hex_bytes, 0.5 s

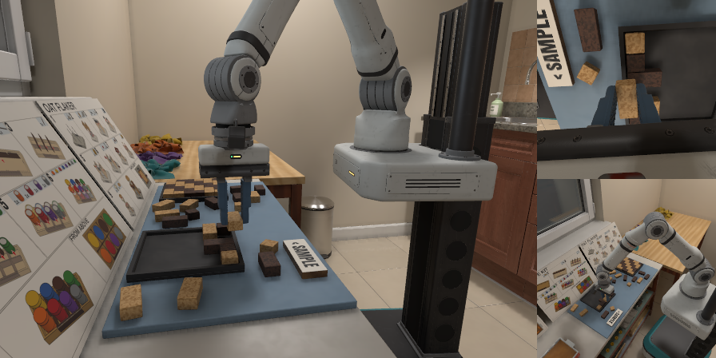R -56 200 564, 0 100 -1, -97 0 -24, 24. Camera 278, 0 23 97, 100 -1 0

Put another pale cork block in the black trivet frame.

6FC8848B380C810855FF5
